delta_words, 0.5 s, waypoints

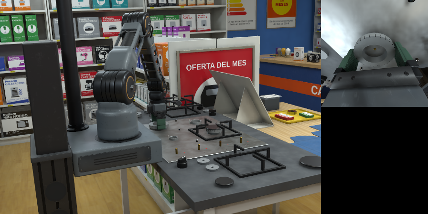R -30 443 1597, 0 100 0, 25 0 -97, 91. Base. Camera 470, -1 22 98, 100 5 0

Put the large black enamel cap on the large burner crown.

R right 1 up 14 near 1 open 3 B500500500
